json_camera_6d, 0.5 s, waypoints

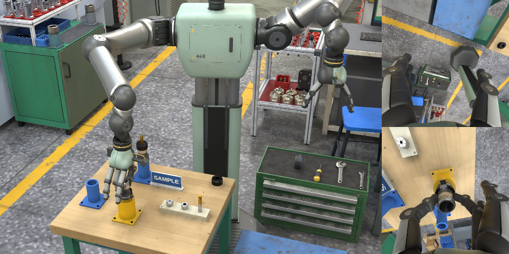R -217 194 1616, -1 89 45, -43 40 -81, 24, tips 0 -21 144, 23 76 146, 0 21 146, -23 76 146. L 463 -76 1657, 1 87 49, -100 -3 9, 126, tips 0 76 145, 23 -74 147, 0 -74 147, -23 -74 147. Base. Camera 1087, -2 -87 -49
{"right": {"position": [-0.217, 0.194, 1.616], "rotation": [0.901, 0.204, -0.383, -0.434, 0.401, -0.807], "gripper": 0.024, "thumb": [0.000, -0.021, 0.144], "index": [0.023, 0.076, 0.146], "middle": [0.000, 0.021, 0.146], "ring": [-0.023, 0.076, 0.146]}, "left": {"position": [0.463, -0.076, 1.657], "rotation": [-0.093, 0.490, -0.867, -0.996, -0.034, 0.088], "gripper": 0.126, "thumb": [0.000, 0.076, 0.145], "index": [0.023, -0.074, 0.147], "middle": [0.000, -0.074, 0.147], "ring": [-0.023, -0.074, 0.147]}, "base": [0.000, 0.000, 0.000]}

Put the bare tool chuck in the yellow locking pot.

{"right": {"position": [-0.218, 0.194, 1.616], "rotation": [0.901, 0.204, -0.383, -0.434, 0.402, -0.806], "gripper": 0.010, "thumb": [0.000, 0.006, 0.132], "index": [0.023, 0.077, 0.145], "middle": [0.000, -0.020, 0.122], "ring": [-0.023, 0.078, 0.145]}, "left": {"position": [0.462, -0.075, 1.656], "rotation": [-0.093, 0.491, -0.866, -0.996, -0.032, 0.089], "gripper": 0.126, "thumb": [0.000, 0.076, 0.145], "index": [0.023, -0.074, 0.147], "middle": [0.000, -0.074, 0.147], "ring": [-0.023, -0.074, 0.147]}, "base": [0.000, 0.000, 0.000]}
